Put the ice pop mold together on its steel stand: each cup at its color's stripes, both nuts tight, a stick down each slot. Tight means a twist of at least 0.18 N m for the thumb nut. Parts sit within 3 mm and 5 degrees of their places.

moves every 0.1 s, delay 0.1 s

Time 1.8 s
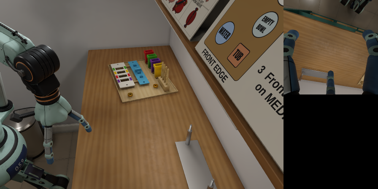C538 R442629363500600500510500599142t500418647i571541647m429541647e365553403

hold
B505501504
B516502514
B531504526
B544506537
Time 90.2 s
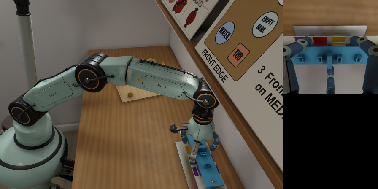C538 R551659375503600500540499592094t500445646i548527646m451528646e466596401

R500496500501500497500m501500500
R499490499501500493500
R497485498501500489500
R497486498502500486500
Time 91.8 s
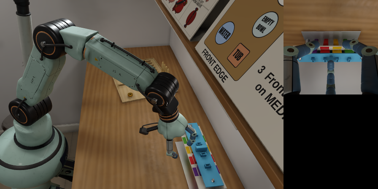C538 R531650372527596502538487591055t500465646i531518647m469518647e440570407

Rt500503500i495497499m505497499
Rt500504500i496498500m504498500
hold
Rt500501500i499499500m501499500
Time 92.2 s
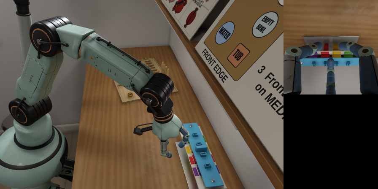C538 R528651372525597502539488591041t500472646i525514646m475515646e437568408

R500499500t500504499i494497498m505497498
Rt500499500i499500500m500499500
R500499500t500503499i496498499m504498499e499506501
Rt500506499i493496498m507496498e498512502
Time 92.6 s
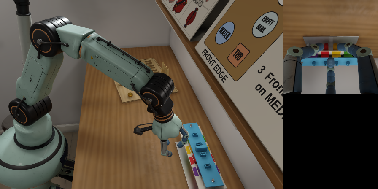C538 R528651372524597503539488591036t500473646i522513646m477513646e437569408

Rt500508497i491494496m510495496e497515502
Rt500498501i502501501m498501501e498514502
Rt500495502i507504503m494503503e498515502
R500500500m493504503e499514502
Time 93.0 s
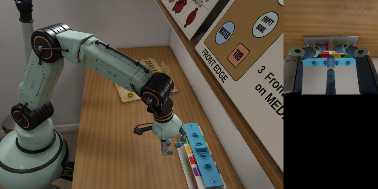C538 R528651372525597502539488591031t500475646i519511645m480511645e436576409

Ri504502501e500512501
R500500499
hold
hold
